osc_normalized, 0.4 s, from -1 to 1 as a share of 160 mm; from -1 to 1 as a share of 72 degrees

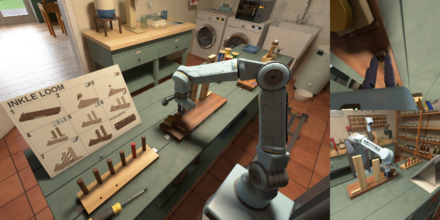R 517 38 53, -1 -4 -100, 99 -10 -1, 17. Camera 140 576 601, 51 -57 -65, -72 -70 5

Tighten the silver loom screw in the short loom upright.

[-0.013, 0.024, 0.002, 0.002, 0.029, 0.581, 0.54]
